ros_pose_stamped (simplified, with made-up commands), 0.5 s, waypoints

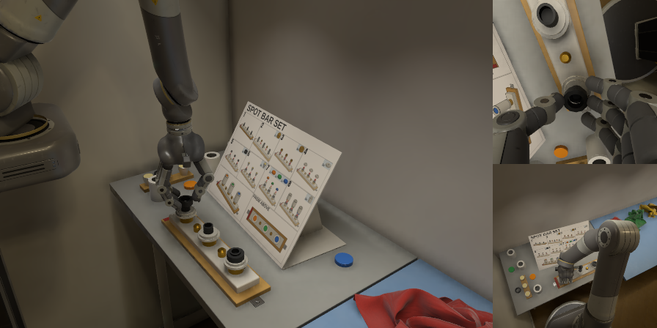R 397 -16 107, 0 0 -100, -96 29 0, 32, tips 0 -27 176, 30 23 177, 0 28 178, -30 21 177. Camera 76 -922 664, 43 78 -45, 87 -49 -2
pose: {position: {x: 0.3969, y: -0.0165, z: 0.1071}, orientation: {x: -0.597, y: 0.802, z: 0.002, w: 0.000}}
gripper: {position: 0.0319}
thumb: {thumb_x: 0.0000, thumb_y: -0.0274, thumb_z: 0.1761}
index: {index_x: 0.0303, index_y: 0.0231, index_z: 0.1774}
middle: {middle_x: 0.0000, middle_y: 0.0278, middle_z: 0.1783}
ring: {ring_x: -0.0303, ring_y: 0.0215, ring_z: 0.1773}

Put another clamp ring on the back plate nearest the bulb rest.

pose: {position: {x: 0.3969, y: -0.0165, z: 0.0991}, orientation: {x: -0.597, y: 0.802, z: 0.002, w: 0.000}}
gripper: {position: 0.0164}
thumb: {thumb_x: 0.0000, thumb_y: -0.0179, thumb_z: 0.1731}
index: {index_x: 0.0303, index_y: 0.0207, index_z: 0.1769}
middle: {middle_x: 0.0000, middle_y: 0.0192, middle_z: 0.1762}
ring: {ring_x: -0.0303, ring_y: 0.0191, ring_z: 0.1768}
